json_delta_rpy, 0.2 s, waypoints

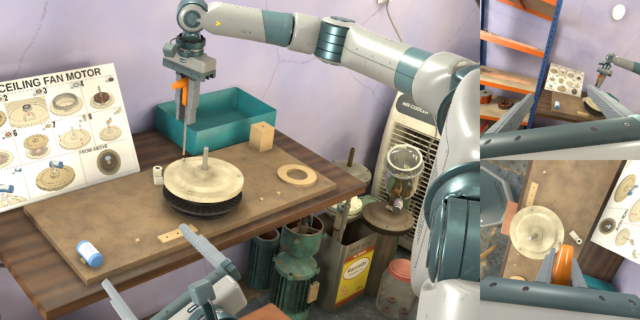R 707 -449 222, 0 0 -100, 94 -35 0, 23. L 502 202 307, 77 -63 -8, -55 -72 43, 128. Base. Camera 190 914 920, 23 -85 -48, -95 -31 10

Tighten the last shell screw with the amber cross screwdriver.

{"right": {"position": {"x": -1.1, "y": 0.3, "z": -0.3}, "rotation": {"roll": 0.1, "pitch": 0.0, "yaw": 38.2}, "grip": 0.08}, "left": {"position": {"x": 0.0, "y": 0.1, "z": -0.1}}}
